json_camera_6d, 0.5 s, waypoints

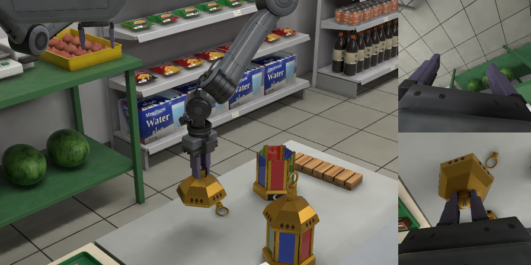R 5 114 1608, 3 90 43, 74 -31 60, 25. L -365 -316 2006, 3 90 43, -100 5 -5, 94. Base. Camera 998, -3 -90 -43
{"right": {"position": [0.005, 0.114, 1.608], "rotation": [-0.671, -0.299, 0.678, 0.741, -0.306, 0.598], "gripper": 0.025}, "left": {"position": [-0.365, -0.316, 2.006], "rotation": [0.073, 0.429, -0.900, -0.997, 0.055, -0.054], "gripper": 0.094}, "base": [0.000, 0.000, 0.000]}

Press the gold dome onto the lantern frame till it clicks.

{"right": {"position": [0.138, 0.020, 1.690], "rotation": [-0.801, -0.237, 0.550, 0.598, -0.356, 0.718], "gripper": 0.000}, "left": {"position": [-0.365, -0.316, 2.006], "rotation": [0.073, 0.428, -0.901, -0.997, 0.054, -0.054], "gripper": 0.094}, "base": [0.000, 0.000, 0.000]}
